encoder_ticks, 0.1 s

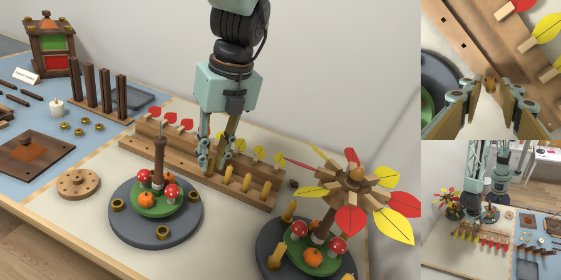R joints 5 38 99 0 43 -50, 815 -72 72, 0 0 -100, 71 -71 0, 32. Torso joints 18. Camera 303 -232 512, 77 26 -58, 42 -90 15
2107,2485,3177,2047,2532,1477,32,18

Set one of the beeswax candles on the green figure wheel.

2107,2485,3177,2047,2532,1477,9,18
